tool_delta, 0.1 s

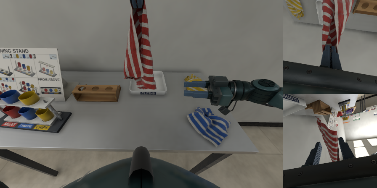R 172 257 305, -94 18 28, -29 -1 -96, 45. L -10 10 358, 11 77 63, -99 0 16, 2. Base. Head 0 43. Camera 478, 0 68 73, 100 0 0

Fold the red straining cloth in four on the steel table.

R499501502502500500500 L499500501493500492498
